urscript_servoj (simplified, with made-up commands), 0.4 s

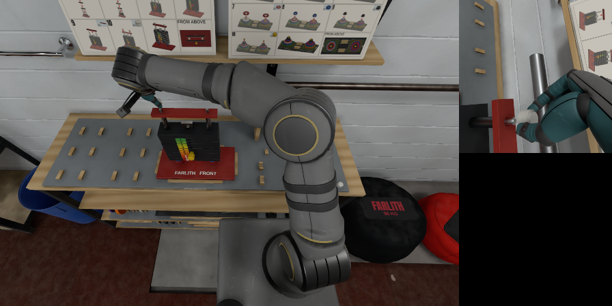R joints -12 31 54 80 -60 57 33, 459 374 365, 19 -23 -96, 78 63 0, 9, tips 13 24 104, 13 52 105, 5 38 53. Torso joints 589. Base. Head 0 57. Camera 14 165 787, 54 0 -84, 0 -100 0
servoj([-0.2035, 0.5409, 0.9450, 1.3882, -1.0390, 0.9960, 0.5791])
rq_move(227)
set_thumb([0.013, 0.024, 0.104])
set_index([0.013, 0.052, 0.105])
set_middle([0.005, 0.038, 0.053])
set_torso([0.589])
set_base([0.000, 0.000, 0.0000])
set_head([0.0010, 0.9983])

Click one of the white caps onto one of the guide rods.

servoj([-0.2013, 0.5381, 0.9351, 1.4212, -1.0492, 0.9709, 0.6039])
rq_move(255)
set_thumb([0.013, 0.032, 0.103])
set_index([0.014, 0.043, 0.103])
set_base([0.000, 0.000, 0.0002])
